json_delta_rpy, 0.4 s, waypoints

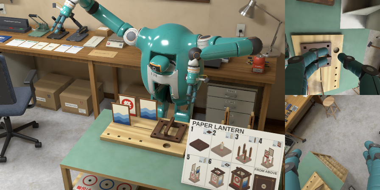R 405 -522 525, 59 -29 -75, -68 -68 -28, 126, tips 0 -75 146, 12 74 147, -12 74 147. L 417 266 259, 29 2 -96, 95 4 30, 20, tips 0 20 145, 12 -18 146, -12 -18 146. Base. Camera 1924 715 1221, -78 -37 -51, -41 91 -3

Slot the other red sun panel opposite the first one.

{"right": {"position": {"x": 0.1, "y": 0.0, "z": 0.2}}, "left": {"position": {"x": -25.8, "y": -144.9, "z": -17.5}, "rotation": {"roll": -6.5, "pitch": 1.5, "yaw": -0.9}, "thumb": {"thumb_x": 0.0, "thumb_y": 0.1, "thumb_z": 0.0}, "index": {"index_x": 0.0, "index_y": 0.7, "index_z": -0.1}, "middle": {"middle_x": 0.0, "middle_y": -0.1, "middle_z": -0.1}}, "base": {"forward": 0.0, "left": 0.2, "turn_left": 0.0}}
